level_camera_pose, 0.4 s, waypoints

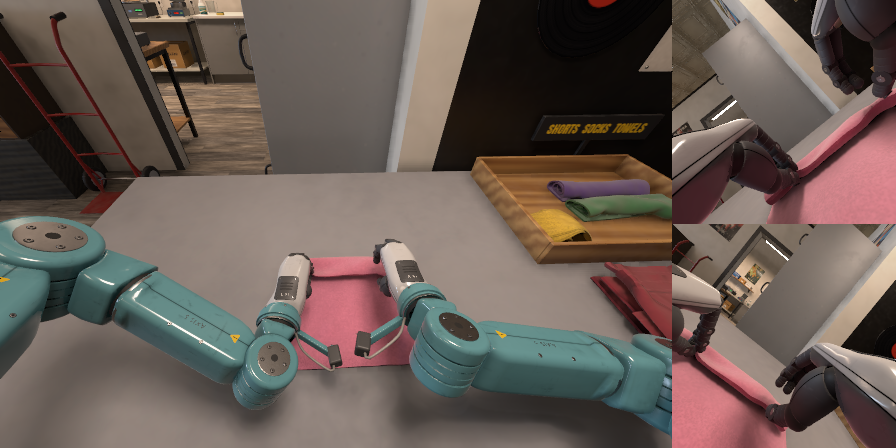R 86 405 306, -10 85 52, -1 -53 85, 26, tips 15 26 124, 21 67 125, 4 68 125. L -59 435 324, 9 74 67, 1 67 -74, 0, tips 16 -38 125, 22 -49 125, 6 -50 126. Base. Head 0 43. Camera 1285, 0 68 73, 100 0 0
R521601327490585552499447585026t500500500i500500500m500500500 L485609331509574567501567426000t500500500i500500500m500500500 B500500500 E500500

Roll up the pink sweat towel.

R521598330490595530499469595026 Lt503464482i496522487m499513492
